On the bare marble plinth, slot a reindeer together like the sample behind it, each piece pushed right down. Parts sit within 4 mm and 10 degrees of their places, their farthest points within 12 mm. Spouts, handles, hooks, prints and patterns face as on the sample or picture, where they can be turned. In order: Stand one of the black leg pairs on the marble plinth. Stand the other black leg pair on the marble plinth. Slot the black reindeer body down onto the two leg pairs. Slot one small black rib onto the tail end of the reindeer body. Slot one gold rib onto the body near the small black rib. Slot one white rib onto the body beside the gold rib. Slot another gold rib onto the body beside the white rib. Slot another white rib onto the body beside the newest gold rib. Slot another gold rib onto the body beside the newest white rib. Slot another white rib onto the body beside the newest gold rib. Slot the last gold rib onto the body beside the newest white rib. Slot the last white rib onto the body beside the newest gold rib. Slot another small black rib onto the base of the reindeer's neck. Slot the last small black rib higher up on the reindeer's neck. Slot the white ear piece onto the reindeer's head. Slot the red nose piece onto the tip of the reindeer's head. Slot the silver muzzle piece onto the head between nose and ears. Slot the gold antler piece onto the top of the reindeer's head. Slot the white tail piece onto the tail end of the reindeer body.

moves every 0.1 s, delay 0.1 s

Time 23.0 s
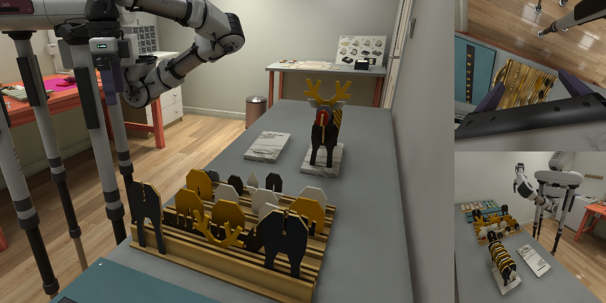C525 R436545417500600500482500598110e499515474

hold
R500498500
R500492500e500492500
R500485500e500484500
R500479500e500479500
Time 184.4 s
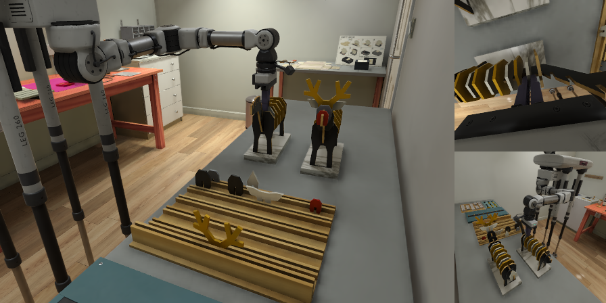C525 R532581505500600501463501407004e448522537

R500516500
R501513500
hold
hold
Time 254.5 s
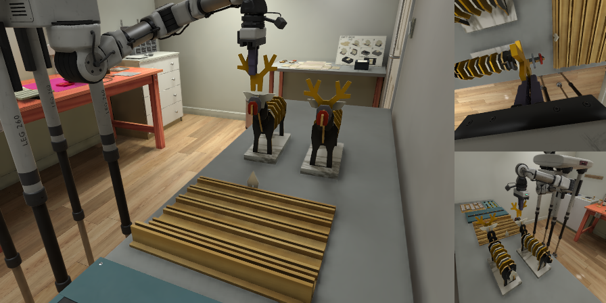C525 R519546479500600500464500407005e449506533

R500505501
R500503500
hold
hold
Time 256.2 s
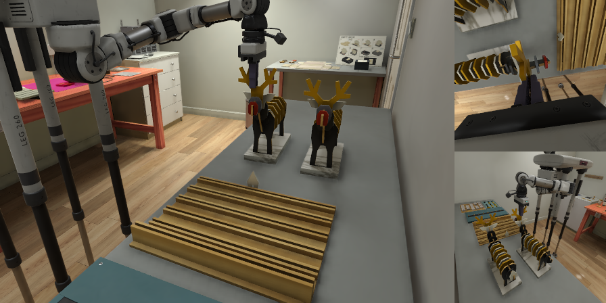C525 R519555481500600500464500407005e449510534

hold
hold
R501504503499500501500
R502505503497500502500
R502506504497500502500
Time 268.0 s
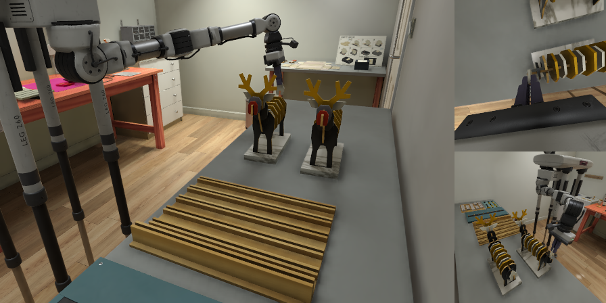C525 R552570556519598492463499407004e457525531

R500505500
hold
R500501500
hold
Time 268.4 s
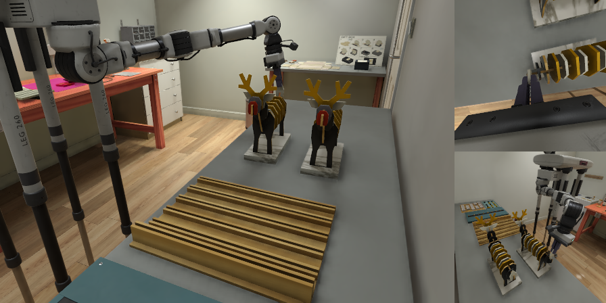C525 R552571556519598492463499407004e457526531

hold
R500501500501500500500
R500501500502500501500
R499504500
R500507500501500500500
R500510500
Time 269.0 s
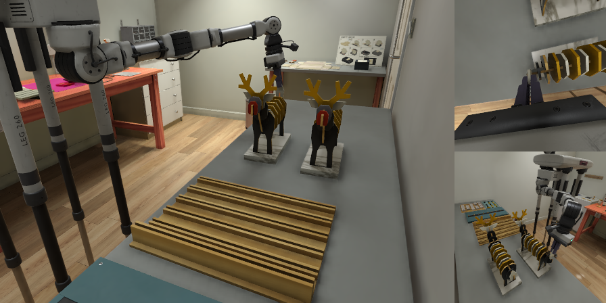C525 R552573556518598493463501407004e456527532

R500510500
R500510500
R500511500
R500510500
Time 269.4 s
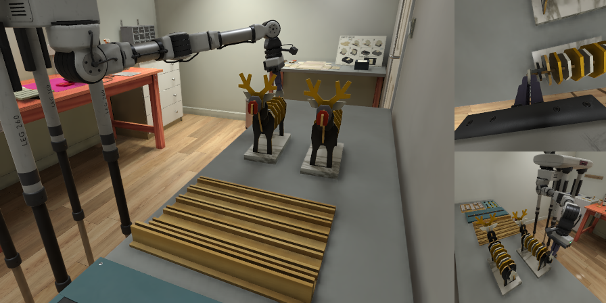C525 R552575556519598494463501407004e456528532

R500508500
hold
hold
hold
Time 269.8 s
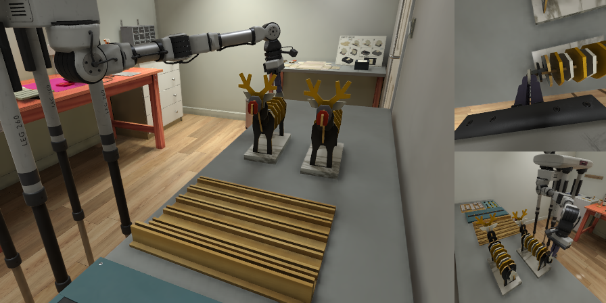C525 R552577556519598494463501407004e456529532

R500506500499500501500
R500508500497500502500
R500510500
R500510499
R500510499
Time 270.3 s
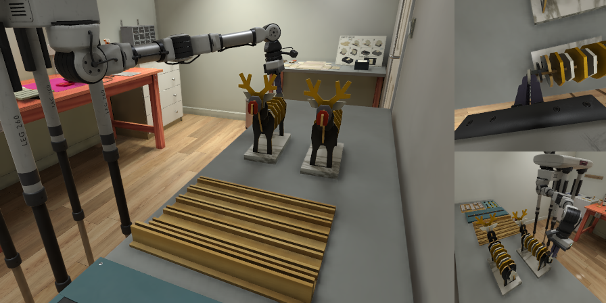C525 R552579556518598491463499407004e457530531

R500510500
hold
R500506500
hold
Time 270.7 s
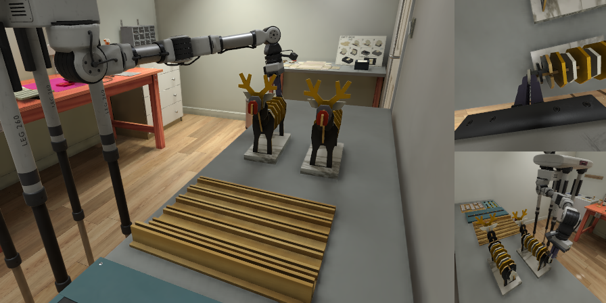C525 R552580556518598491463498407004e457530531

hold
R499508499501500500500
R499511498
R499511498
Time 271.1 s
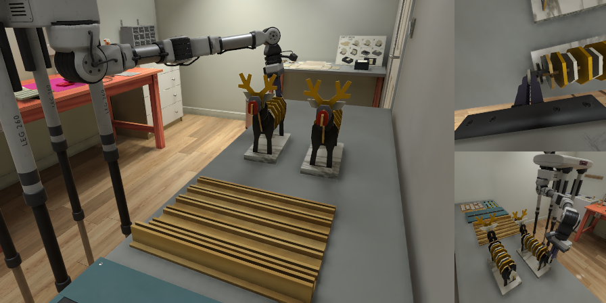C525 R552582556519598492463500407004e456531532

R500509499
hold
R500508499
R500506500
R500504500
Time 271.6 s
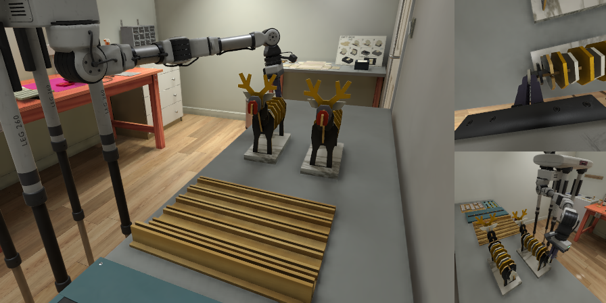C525 R552582556519598492463500407004e456532532

hold
hold
R501504500
R502503501
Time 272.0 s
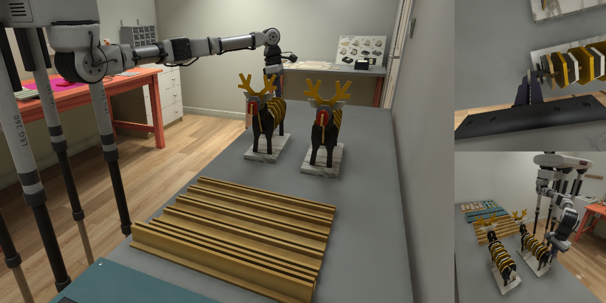C525 R552582556518598492463499407004e456531532

hold
R501503500
hold
hold
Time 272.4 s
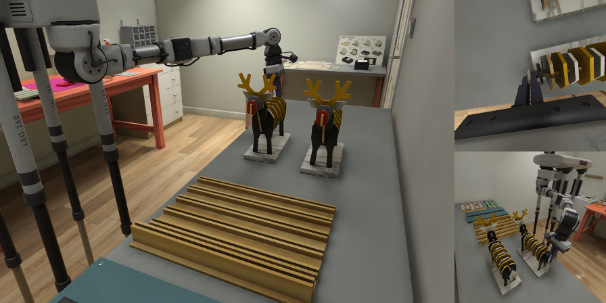C525 R552582556518598492463499407004e457531531

R501503500500500500510
R501503500500500500509
hold
hold
R500498500
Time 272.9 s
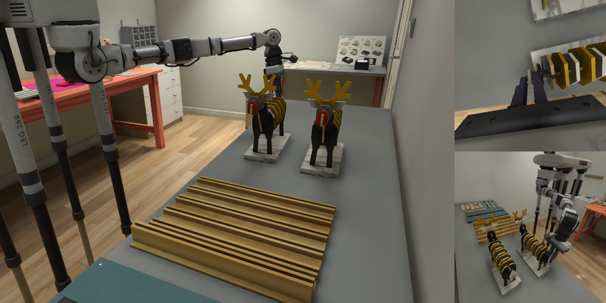C525 R553583556518598492463499407013e457532531

R497485501
R494471502500500500527
R492459501
R490453497
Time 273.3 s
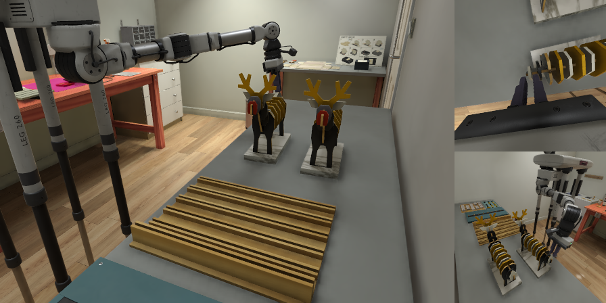C525 R550572556518598492463499407013e455526533

R488451491
R487453485
R488458479500500500500
R488464477
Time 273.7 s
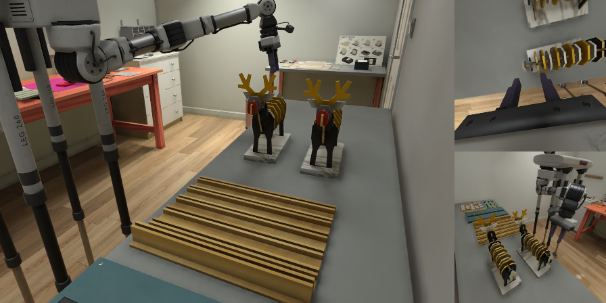C525 R545551550518598492463500407040e449517536

R490471479
R492478483e495494502
R495486488
R497492493
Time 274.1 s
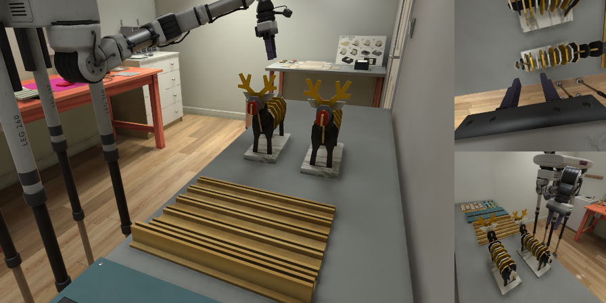C525 R542541542518598492464500407040e446513537

hold
hold
R500500500
hold
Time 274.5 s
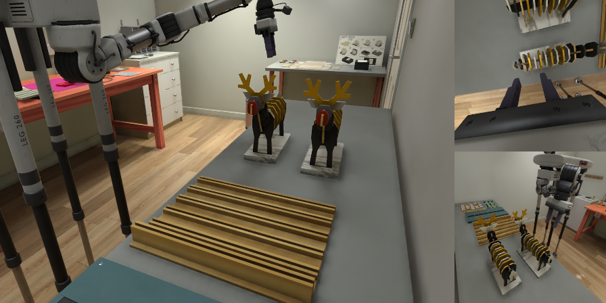C525 R541540542518598492463499407040e446513537

hold
hold
hold
hold
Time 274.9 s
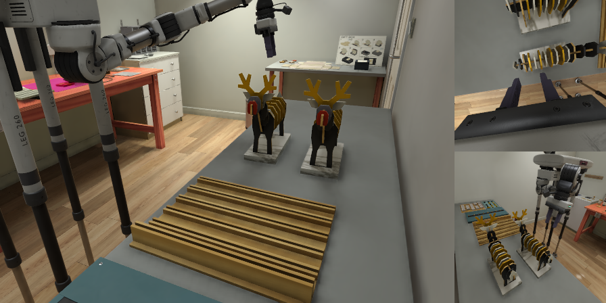C525 R541540542518598492463499407040e446512537

hold
hold
hold
hold
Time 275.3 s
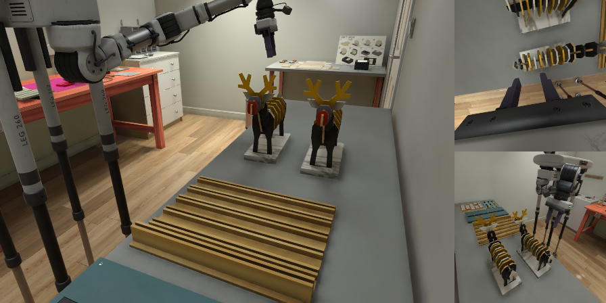C525 R541540542518598492463499407040e446512537

done
